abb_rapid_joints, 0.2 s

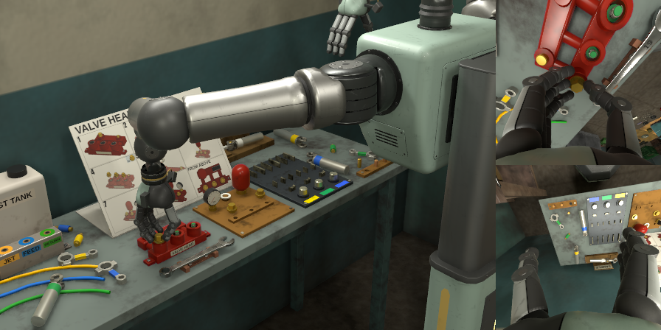R joints 151 35 -132 110 -75 44 62, 476 -241 396, 0 0 -100, 0 100 0, 126, tips 0 -75 145, 23 74 147, 0 74 147, -23 74 147. L joints 85 70 -102 98 -74 -4 143, 470 443 59, 0 0 -100, -91 -42 0, 19, tips 0 17 145, 23 -15 146, 0 -20 147, -23 -13 146. Torso joints 783. Base. Camera -693 1105 873, 70 -57 -43, -64 -77 -3
T_ROB_R: MoveAbsJ [151.3,35.5,-132.4,109.7,-74.7,43.6,61.7], vmax, fine, tool0;
T_ROB_R: g_MoveTo 126.1;
T_ROB_R: Set_thumb [0.0,-75.3,145.1];
T_ROB_R: Set_index [23.0,73.7,146.7];
T_ROB_R: Set_middle [0.0,73.7,146.7];
T_ROB_R: Set_ring [-23.0,73.7,146.7];
T_ROB_L: MoveAbsJ [85.5,69.6,-102.0,97.9,-73.9,-3.8,142.5], vmax, fine, tool0;
T_ROB_L: g_MoveTo 19.3;
T_ROB_L: Set_thumb [0.0,16.8,144.7];
T_ROB_L: Set_index [23.0,-14.9,146.4];
T_ROB_L: Set_middle [0.0,-20.2,146.8];
T_ROB_L: Set_ring [-23.0,-13.4,146.5];
Set_torso [783.0];
Set_base [0.0,0.0,0.0];

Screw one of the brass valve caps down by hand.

T_ROB_R: MoveAbsJ [151.3,35.4,-132.4,109.7,-74.7,43.6,61.7], vmax, fine, tool0;
T_ROB_L: MoveAbsJ [85.6,69.6,-102.3,97.7,-73.8,-3.6,133.8], vmax, fine, tool0;
T_ROB_L: g_MoveTo 18.9;
T_ROB_L: Set_thumb [0.0,16.2,144.7];
T_ROB_L: Set_index [23.0,-12.0,146.4];
T_ROB_L: Set_middle [0.0,-18.3,146.3];
T_ROB_L: Set_ring [-23.0,-11.6,146.4];
Set_base [-0.1,0.0,0.0];
